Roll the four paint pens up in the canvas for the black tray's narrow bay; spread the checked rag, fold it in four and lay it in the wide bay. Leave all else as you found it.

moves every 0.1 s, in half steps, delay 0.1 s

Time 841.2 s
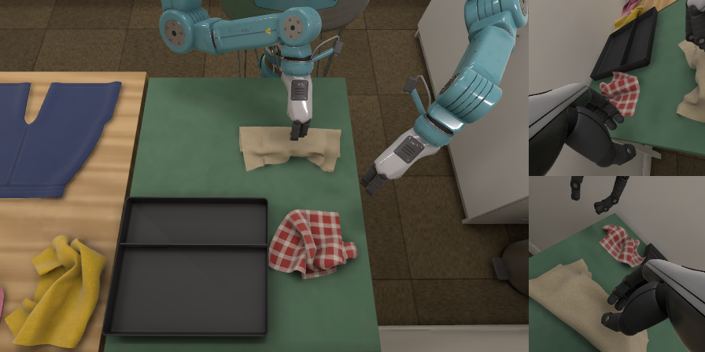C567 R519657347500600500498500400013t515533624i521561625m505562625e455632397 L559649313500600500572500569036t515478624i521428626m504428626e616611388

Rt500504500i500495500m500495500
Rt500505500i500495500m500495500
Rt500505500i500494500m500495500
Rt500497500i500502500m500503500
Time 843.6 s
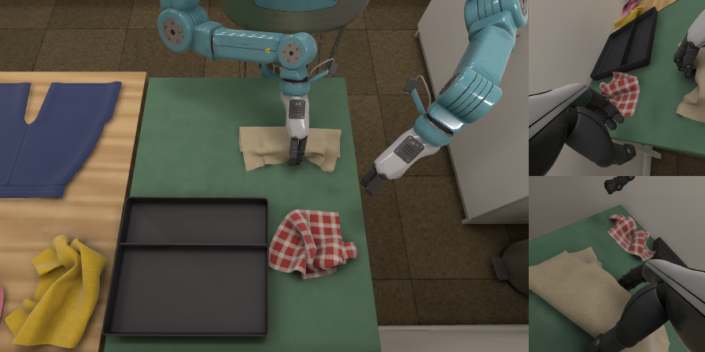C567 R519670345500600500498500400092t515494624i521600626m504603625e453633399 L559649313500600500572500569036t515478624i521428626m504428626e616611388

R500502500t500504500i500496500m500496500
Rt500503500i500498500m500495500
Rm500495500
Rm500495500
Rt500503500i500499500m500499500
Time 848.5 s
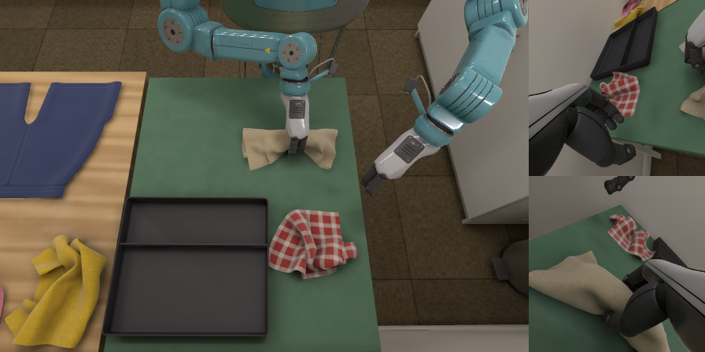C567 R519670345500600500498500400014t515534623i521562624m504564624e453633399 L559649313500600500572500569036t515478624i521428626m504428626e616611388

hold
hold
Rt502514496i500490498
Rt502516495i500489497
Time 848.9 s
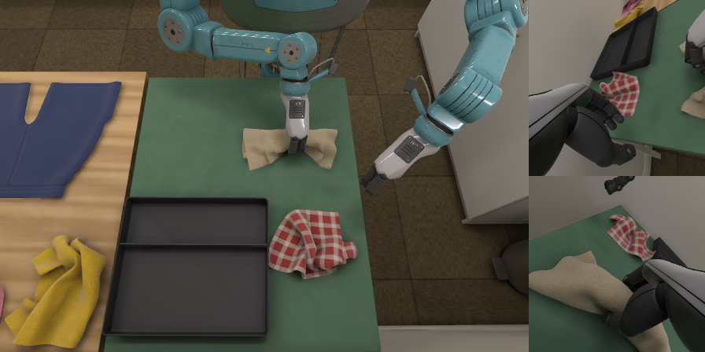C567 R519670345500600500498500400014t514535623i521562624m504565625e453633399 L559649313500600500572500569036t515478624i521428626m504428626e616611388

hold
Rt503517494i499488496m500495498
hold
hold
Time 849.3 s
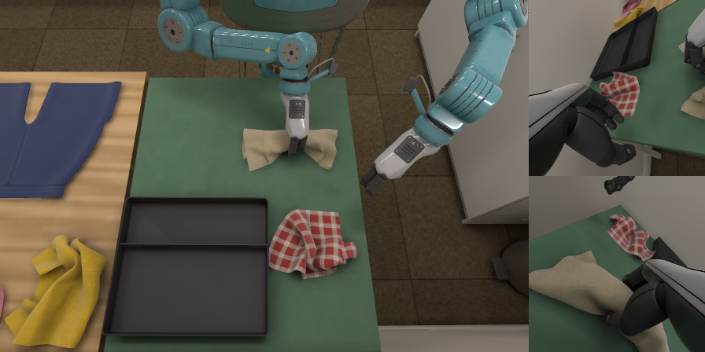C567 R519670345500600500498500400014t514535624i521562625m504565625e453633399 L559649313500600500572500569036t515478624i521428626m504428626e616611388

hold
hold
hold
R500496500
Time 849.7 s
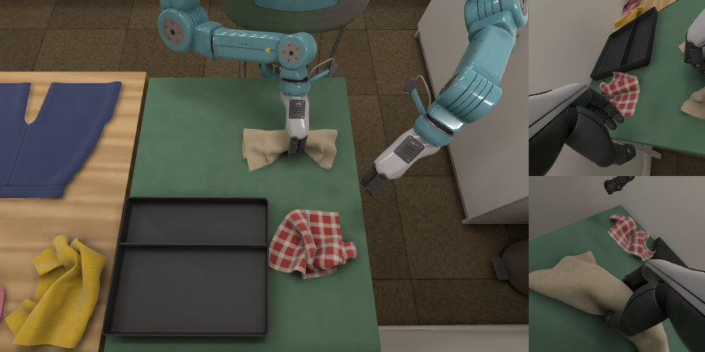C567 R519670345500600500498500400014t514535624i521562625m504564624e453633399 L559649313500600500572500569036t515478624i521428626m504428626e616611388

R500486500t502516495
R500468500i500489497m500496499
R500452500t502515495
R501446498t503516495
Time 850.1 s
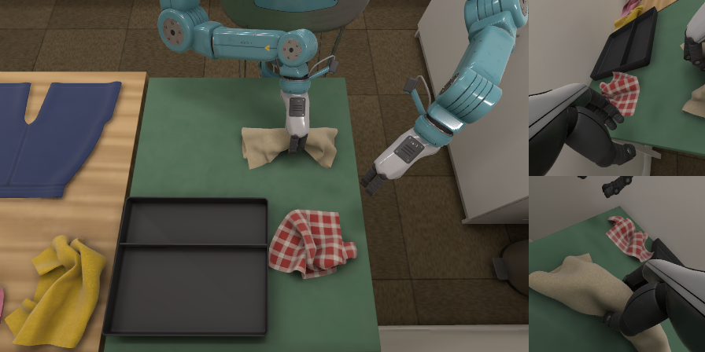C567 R519667345500600500498500400014t514534624i521562625m504564624e453632398 L559649313500600500572500569036t515478624i521428626m504428626e616611388

R501448498m500495499
R500458500
R500470500i499488496
R500484500m500495498
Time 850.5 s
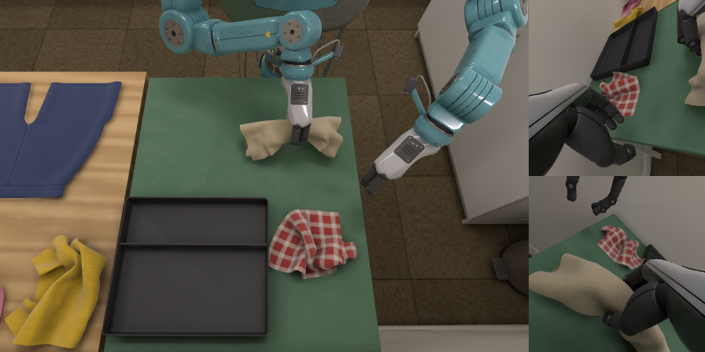C567 R519656345500600500498500400013t514534624i522562625m504564625e455631396 L559649313500600500572500569036t515478624i521428626m504428626e616611388

R500494500
hold
hold
hold
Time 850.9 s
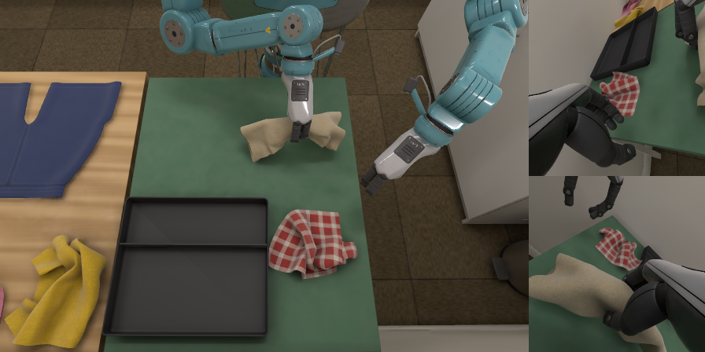C567 R519654345500600500498500400013t514534624i522561625m504564625e456631395 L559649313500600500572500569036t515478624i521428626m504428626e616611388

hold
hold
hold
hold
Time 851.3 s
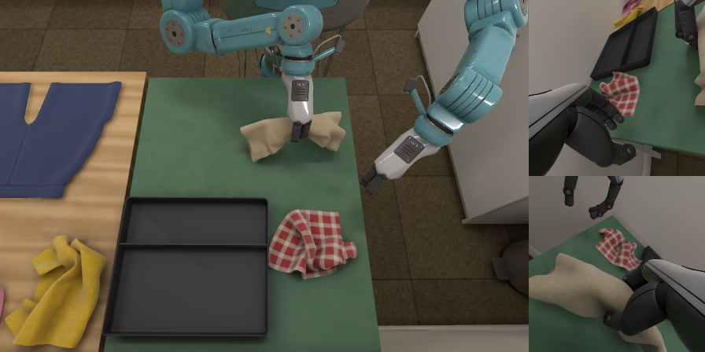C567 R519654345500600500498500400013t513534624i522561625m504564625e456631395 L559649313500600500572500569036t515478624i521428626m504428626e616611388

R489490490e490494488
R476478476e482488482
R459468461500502500500e475484478
R445466449e467482476
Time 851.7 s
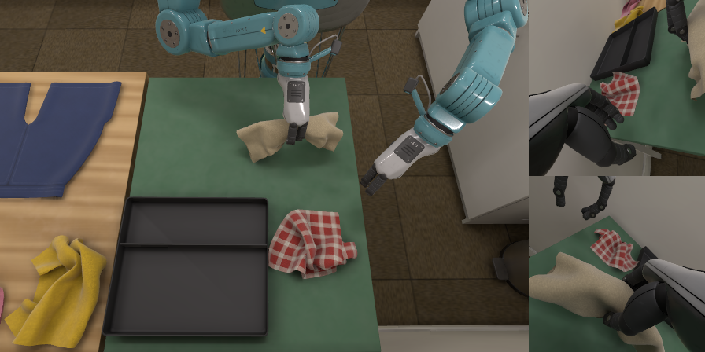C567 R516651341500600500498500400013t513534624i522561625m504563625e454630393 L559649313500600500572500569036t515478624i521428626m504428626e616611388

R437474443500502500500e462482478
R435482439500502500500i499494498e460482481
R435490439500502500500m500498500e460482486
R435494439e461482489
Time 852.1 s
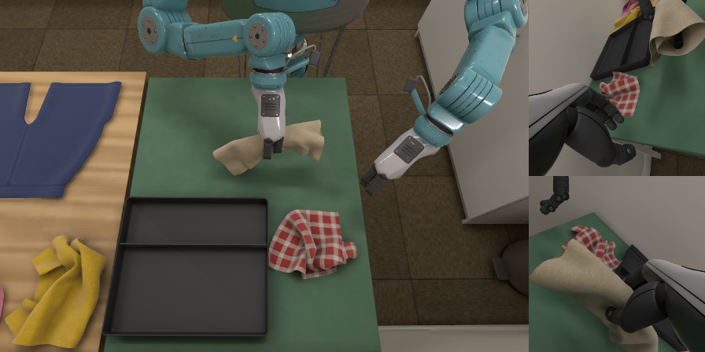C567 R503646329500600500496500400001t515542622i521556623m504560623e446626388 L559649313500600500572500569036t515478624i521428626m504428626e616611388

R435498439500502500500t502509497i499494498e463482490
R435498439498504499500i499493498m500498499e465480489
R435500439
R433500438499502502500t502510496
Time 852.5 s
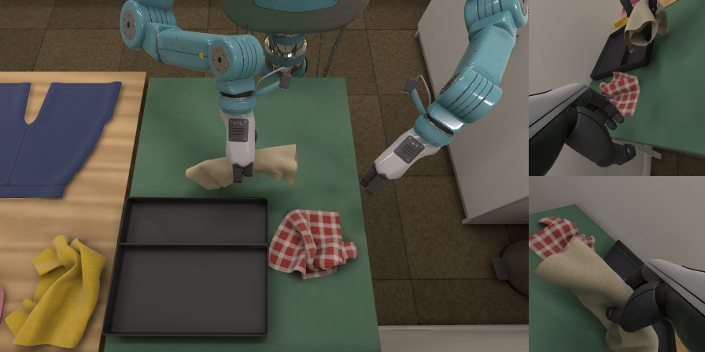C567 R488646315500600500494500400000t515543622i520556624m504559624e438622386 L559649313500600500572500569036t515478624i521428626m504428626e616611388

R433498438i500492497
R435500439500502500500
R438512441
R443528445498502499500
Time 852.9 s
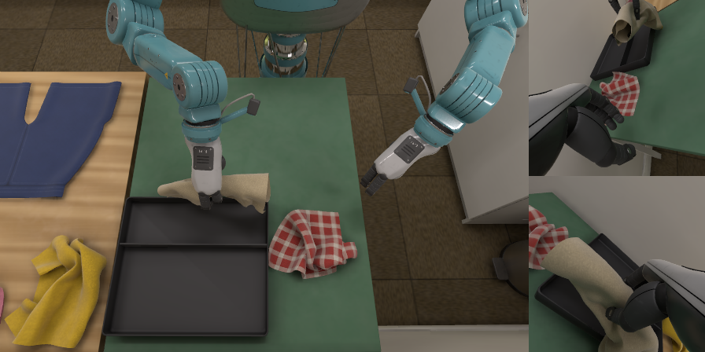C567 R474646302500600501493501400000t515542622i521556624m504559623e433617383 L559649313500600500572500569036t515478624i521428626m504428626e616611388

R458552460m500498500
R473568475498504499500
R489564487
R498548495
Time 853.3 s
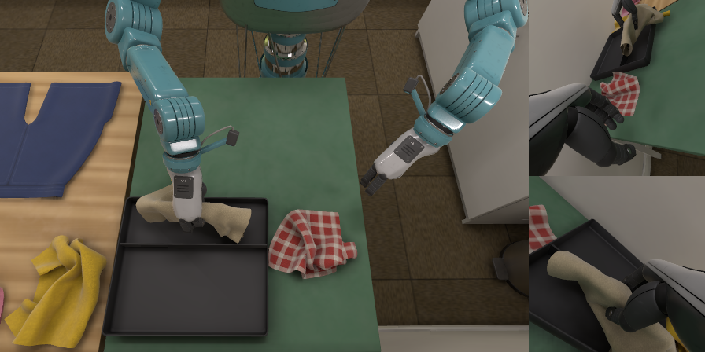C567 R466658294500600501491501400000t515543622i521556624m504558624e433616382 L559649313500600500572500569036t515478624i521428626m504428626e616611388

R501538494
R502534492499500502500
R501528494
R501520494
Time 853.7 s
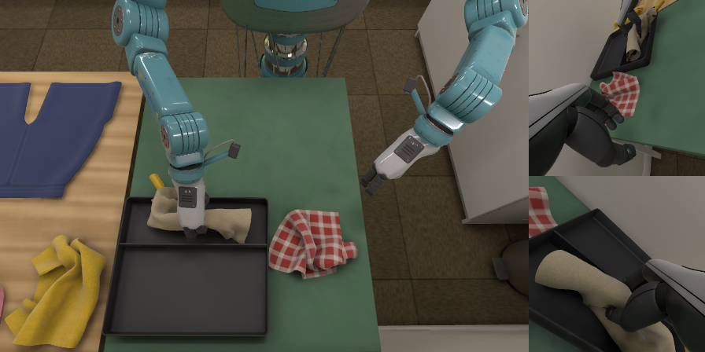C567 R466666292500600500491500400000t515543622i521556624m504558624e435618382 L559649313500600500572500569036t515478624i521428626m504428626e616611388

Rt502503499i500497499m500502500
R499518502t501490502i500506501m500507501
Rt501482503i500512501m500510501
Rt501479503i500513501m500509501
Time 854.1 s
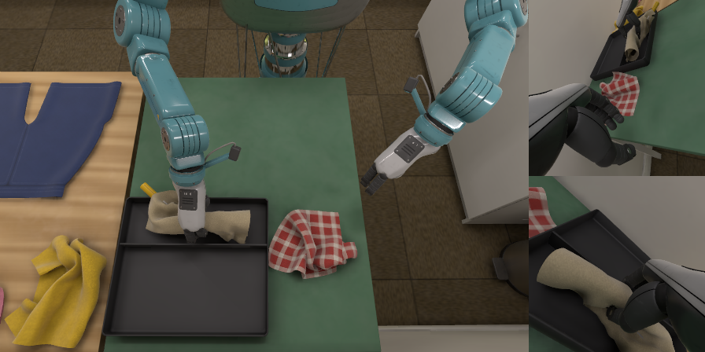C567 R466666291500600499491499400003t514542621i521559625m504562624e436617382 L559649313500600500572500569036t515478624i521428626m504428626e616611388

Rt501480503
Ri500503500
Rt500498500
Rt500501500i500501500m500502500
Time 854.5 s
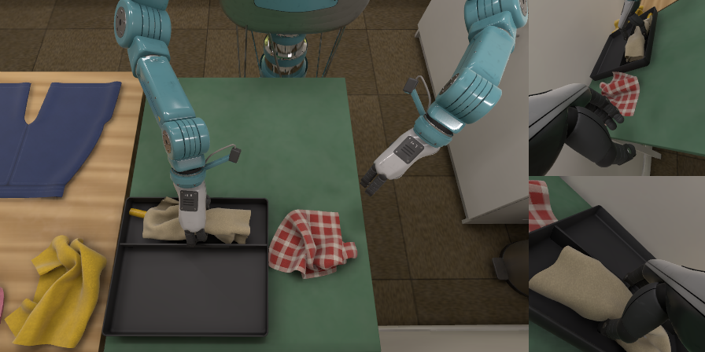C567 R466668292500600500491500400033t515521625i521570625m504569625e437618382 L559649313500600500572500569036t515478624i521428626m504428626e616611388

R500498500t500499500i500504500m500504500
R500496500t500499500i500503500m500503500
R500494500t500496500i500505500m500505500
R498492499t500498500i500502500m500503500
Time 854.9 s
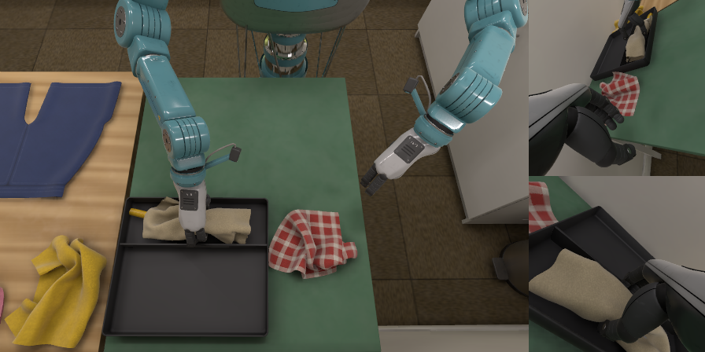C567 R466667292500600500491500400036t515521625i521572625m504572625e436618382 L559649313500600500572500569036t515478624i521428626m504428626e616611388

R498490499t500493500i500507500m500508500
R500488500t500498500i500502500m500505500
R500488500t500494500i500506500m500510500
R501486498t500499500i500501500m500505500
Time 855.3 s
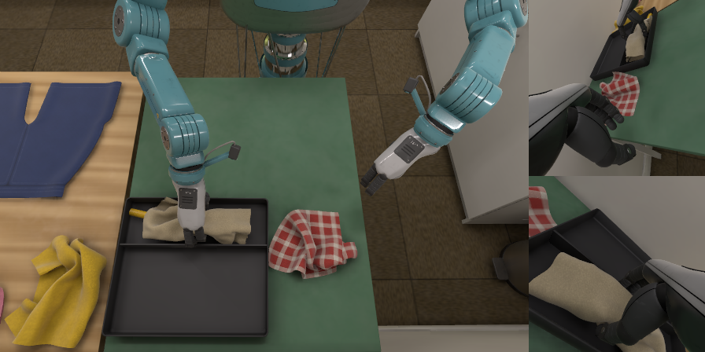C567 R466665292500600500491500400047t515516625i521577625m504578625e436618382 L559649313500600500572500569036t515478624i521428626m504428626e616611388

R501482498t500493500i500507500m500506500
R500480500t500498500i500502500m500499500
R499480502t500493500i500507500m500504500
R500482500t500489500i500510500m500509500
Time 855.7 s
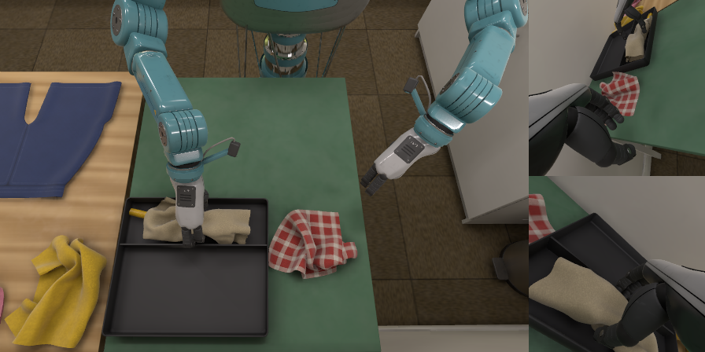C567 R466661292500600500491500400056t515512625i521582625m504583625e435617381 L559649313500600500572500569036t515478624i521428626m504428626e616611388

R500490500t500488500i500512500m500511500
Ri500508500
hold
hold
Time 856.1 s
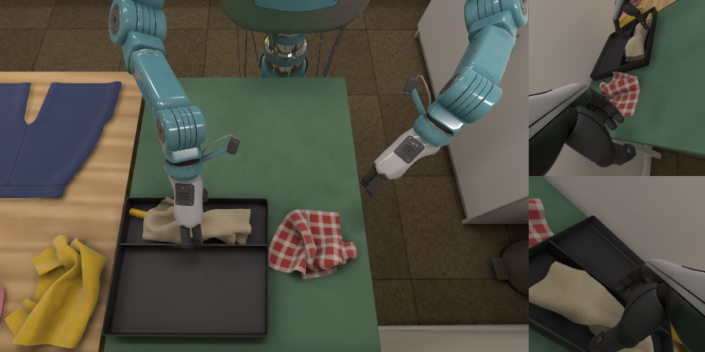C567 R466659292500600500491500400079t515500625i521594626m504594625e435616381 L559649313500600500572500569036t515478624i521428626m504428626e616611388

hold
R499486502
R495472502500496500500t500497500i500503500m500504500e481490497
R479464510500482500500t500491499i500508500m500509500e460484504
R463466519500466500500t500489498m500512500
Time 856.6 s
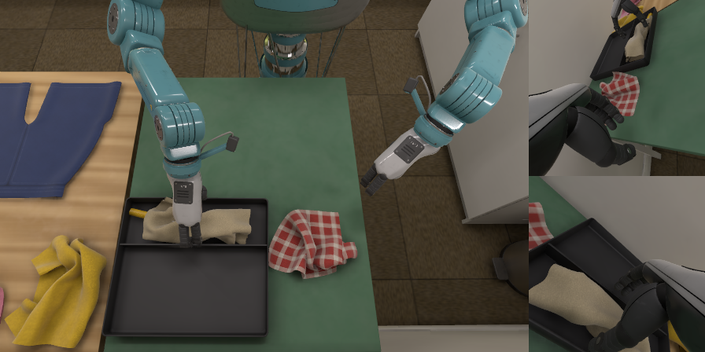C567 R466657292500600500492500400081t515499625i521595626m504595625e433615381 L559649313500600500572500569036t515478624i521428626m504428626e616611388

R450476526500452500500i500508498 L500500500
R444488530501442498500t500496499i500504499
R441496530501438498500
R441498530501436498500
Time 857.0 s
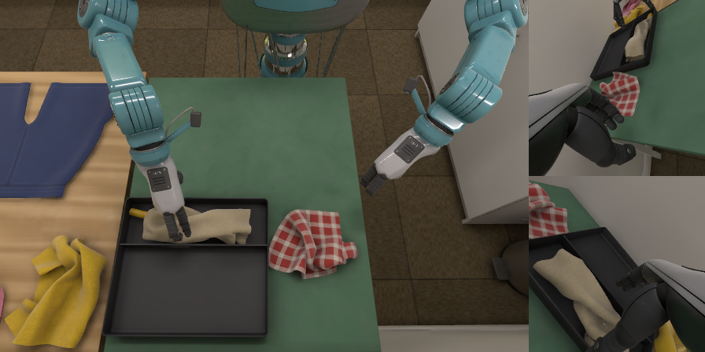C567 R456651297500600500526500403096t515488623i521603625m504606625e419611386 L559649313500600500572500569036t515478624i521428626m504428626e616611388

R440498529501436498500
R440498529500438500500
R441500530500438500500
R441500530502436501500
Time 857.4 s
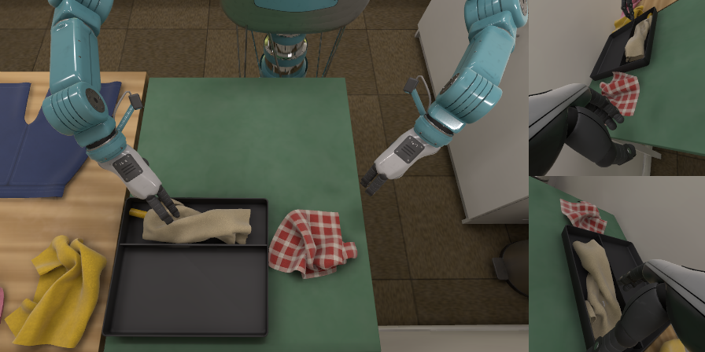C567 R443651304500600499567500425096t515488623i521606624m504606625e409605389 L559649313500600500572500569036t515478624i521428626m504428626e616611388

R441504528502436501500
R446510526501442498500
R462516521500460500500
R476520512501480503500
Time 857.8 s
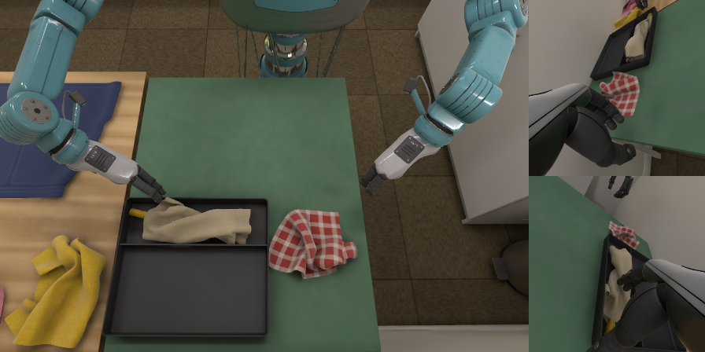C567 R431652310501600500593499463096t515488623i521606624m504606625e409601386 L559649313500600500572500569036t515478624i521428626m504428626e616611388

R488516505502492501500
R497506501
hold
hold
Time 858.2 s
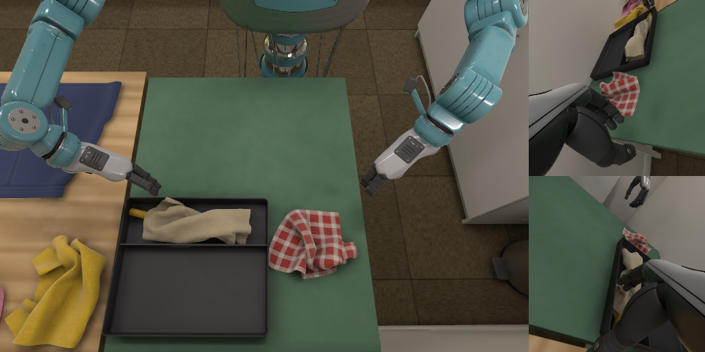C567 R428655312501600500596499472096t515488623i521606624m504606625e410600384 L559649313500600500572500569036t515478624i521428626m504428626e616611388

hold
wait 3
B500497501
B501486506
B502471512
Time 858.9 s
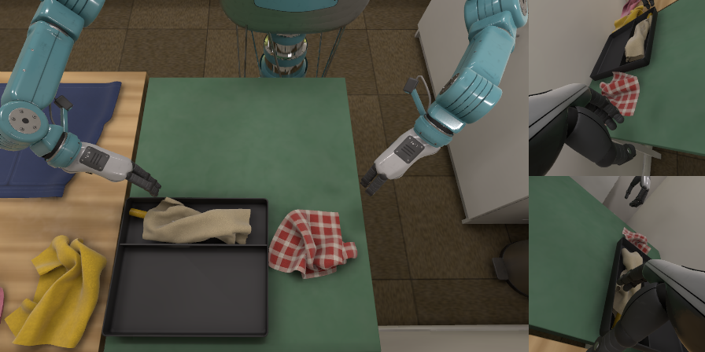C567 R428654311500600500596500472096t515488623i521606624m504606625e410600384 L559649313500600500572500569036t515478624i521428626m504428626e616611388

B504458518
B504453520
B504455519
B503465515
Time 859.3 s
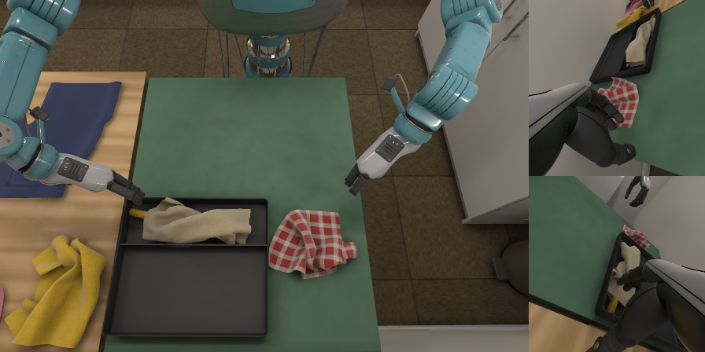C567 R418655305500600500597500477096t515488623i521606624m504606625e397600377 L549649313500600500569500573036t515478624i521428626m504428626e602611391

B502481509
hold
hold
hold
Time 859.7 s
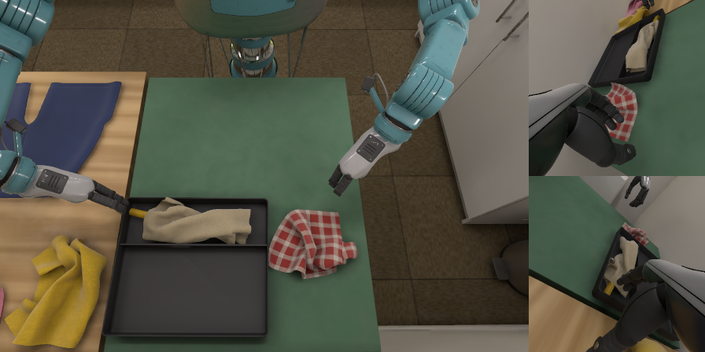C567 R412655301500600500598500480096t515488623i521606624m504606625e389600372 L543649313500600500567500575036t515478624i521428626m504428626e594611392

hold
hold
hold
hold
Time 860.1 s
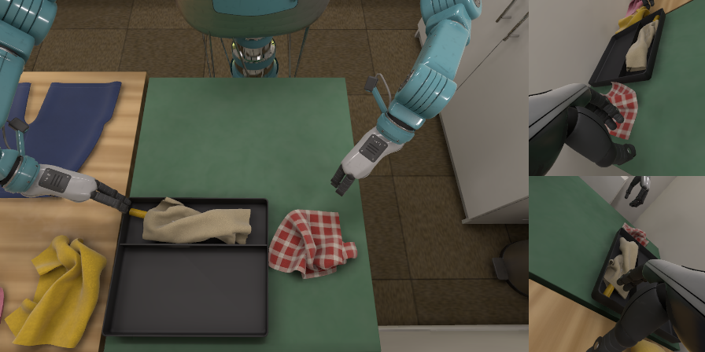C567 R413655301500600500598500480096t515488623i521606624m504606625e389600372 L544649313500600500567500575036t515478624i521428626m504428626e594611392

hold
hold
hold
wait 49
R500508500
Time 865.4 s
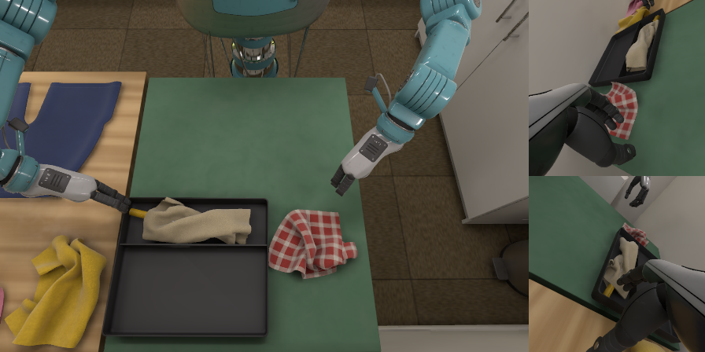C567 R413655301500600500598500480096t515488623i521606624m504606625e389600372 L544649313500600500567500575036t515478624i521428626m504428626e594611392

R499516502
R499526502
R499532502
R499534502
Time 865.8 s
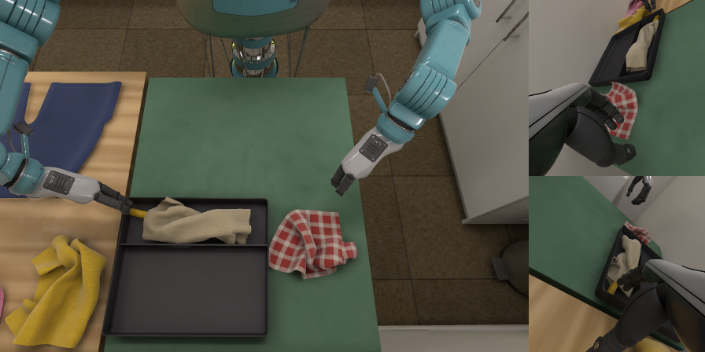C567 R412659302500600500598500480096t515488623i521606624m504606625e390601372 L544649313500600500567500575036t515478624i521428626m504428626e594611392

R499534502
R499526502
R500516500
hold
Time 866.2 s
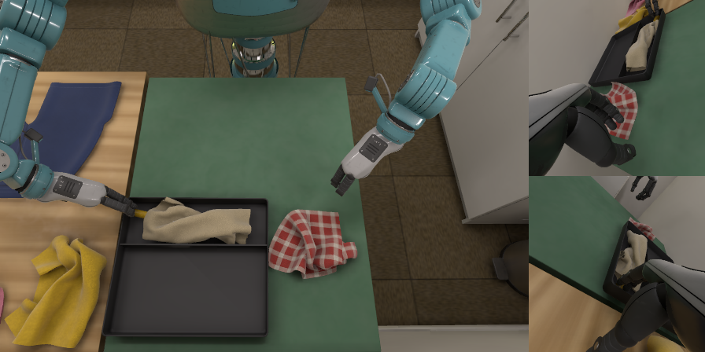C567 R412665302500600500598500479096t515488623i521606624m504607625e393603372 L544649313500600500567500575036t515478624i521428626m504428626e594611392

hold
R500500500
hold
hold
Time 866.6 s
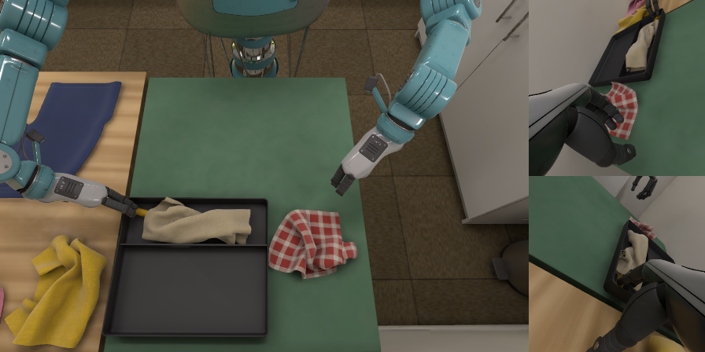C567 R412666302500600500598500480096t515488623i521606624m504607625e393603372 L544649313500600500567500575036t515478624i521428626m504428626e594611392

hold
hold
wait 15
R500502500
R500506500
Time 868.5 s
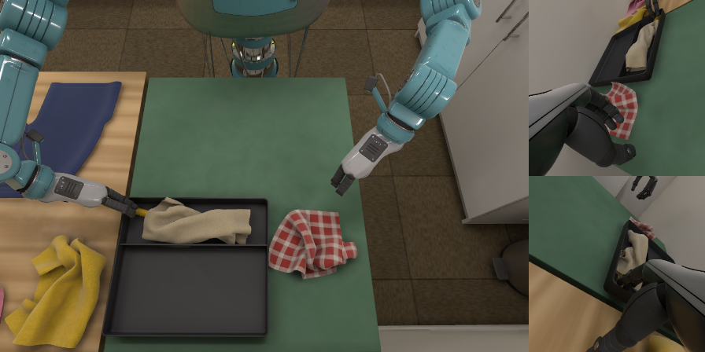C567 R412666302500600500598500480096t515488623i521606624m504607625e393603372 L544649313500600500567500575036t515478624i521428626m504428626e594611392

R504504500
R508502497
R513502496
R518502496
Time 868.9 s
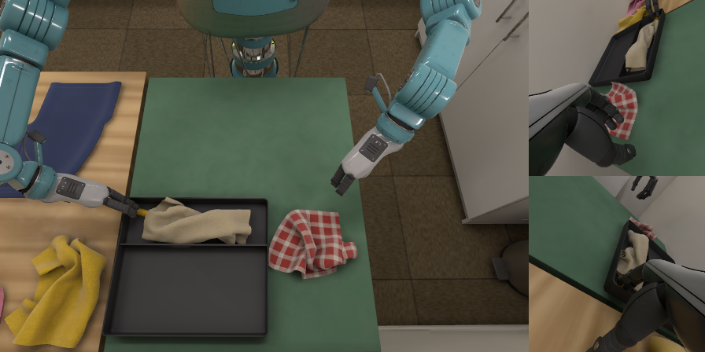C567 R413666302501600500598500480096t515488623i521606624m504607625e394604371 L543649313500600500567500575036t515478624i521428626m504428626e594611392

R518502496
R517502498
R514500498
R510500498i499500500
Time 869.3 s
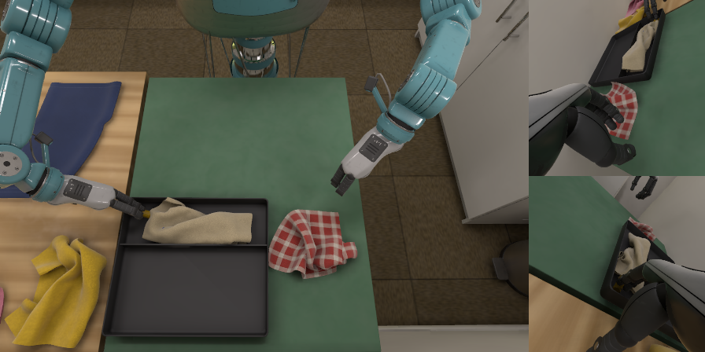C567 R417666301501600500598500479096t515488623i522606624m504607625e395604371 L544649313500600500567500575036t515478624i521428626m504428626e594611392

R503494499m501499500
R498486499
R488484501
R480490503
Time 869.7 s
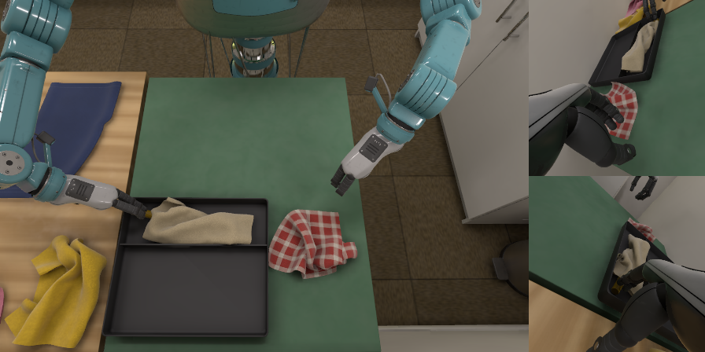C567 R418665301500600500598500480096t515488623i521606624m505606625e395604371 L544649313500600500567500575036t515478624i521428626m504428626e594611392

R473498504m499500500
R473504504i501500500
R483504502
hold
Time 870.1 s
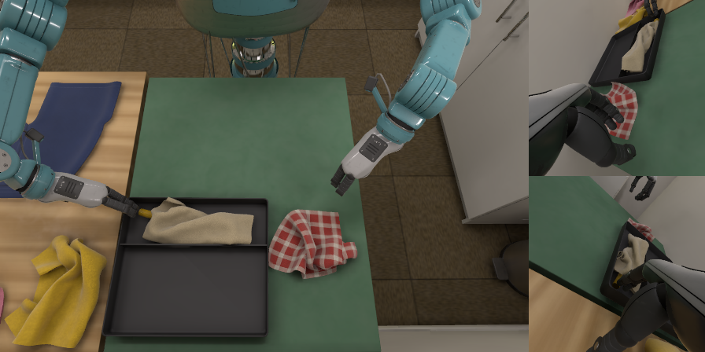C567 R413664301500600500598500479096t515488623i521606624m504606625e393603372 L543649313500600500567500575036t515478624i521428626m504428626e594611392

hold
hold
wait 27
R501508503
R503516504
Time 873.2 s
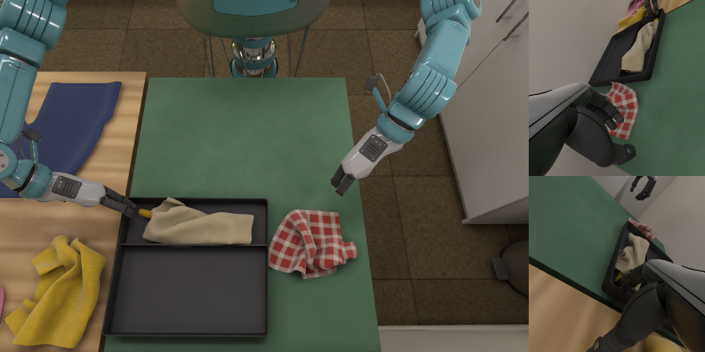C567 R412664302500600500598500480096t515488623i522606624m504606625e393603372 L544649313500600500567500575036t515478624i521428626m504428626e594611392

R503520504
R502518501
R504512500
R511504497
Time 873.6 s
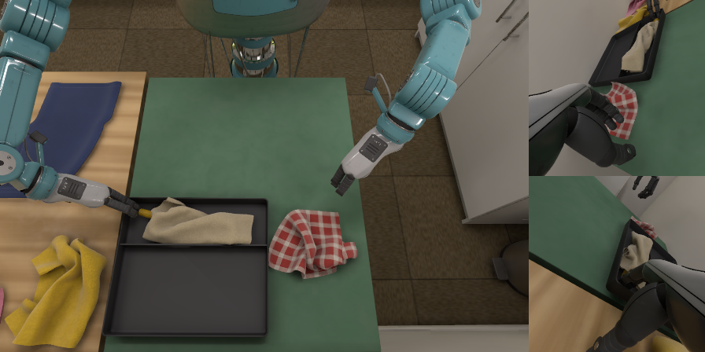C567 R413668302500600500598500480096t515488623i522606624m504606625e394604372 L544649313500600500567500575036t515478624i521428626m504428626e594611392

R518502496
R522500496
R524500497
R522500496
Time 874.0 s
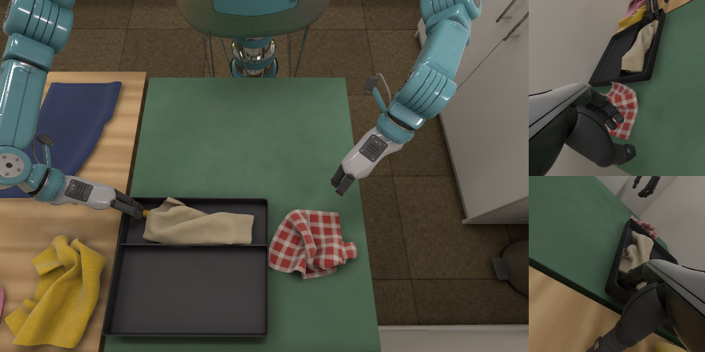C567 R416668301500600500598500480096t515488623i522606624m504606625e395605371 L544649313500600500567500575036t515478624i521428626m504428626e594611392

R522500493m500501500
R522500493
R515500497
R510500498
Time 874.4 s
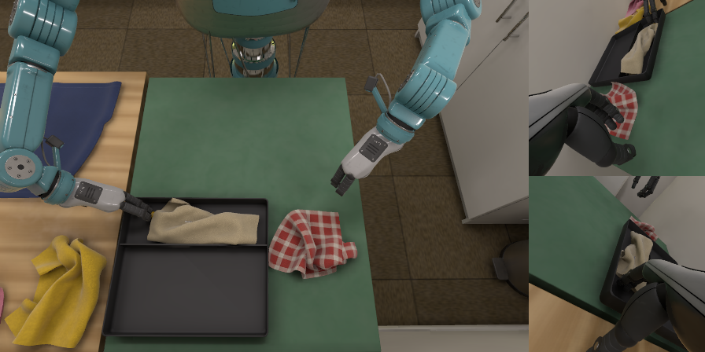C567 R421668300500600500598500480096t515488623i522606624m504606625e397606370 L544649313500600500567500575036t515478624i521428626m504428626e594611392

R495498502
R479496505
R470494505
R473490504
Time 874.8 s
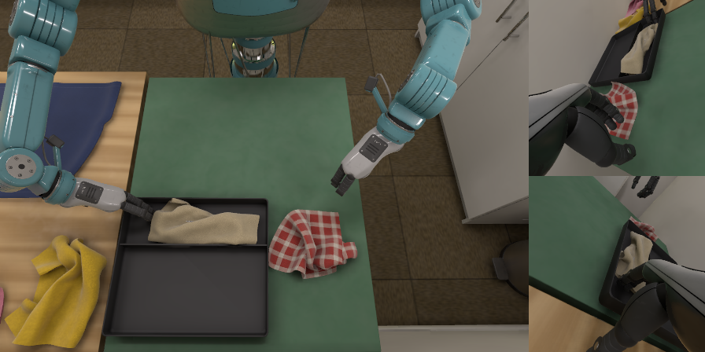C567 R420668301500600500598500480096t515488623i522606624m504606625e397605371 L544649313500600500567500575036t515478624i521428626m504428626e594611392

R476482503
R480476503
R489484503
hold
